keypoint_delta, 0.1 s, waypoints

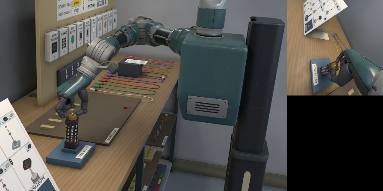R -190 474 1136, -1 100 -1, -79 -1 -61, 11, tips 18 29 107, 17 66 108, 6 43 64, -10 41 57, -21 41 52. Base. Camera 605, 2 32 95, 100 -6 0

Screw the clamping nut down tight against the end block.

R498504500500500480509501523t502522487i505477486m500501499r500500500l500500500 B500500500
